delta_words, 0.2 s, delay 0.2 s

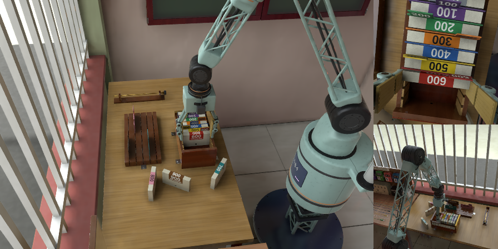R 67 1032 1023, 0 100 0, 99 0 15, 120. Base. Camera 1156, 2 69 72, 100 -2 0

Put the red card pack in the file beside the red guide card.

R down 4 tipaway 0 close 3 B500500500
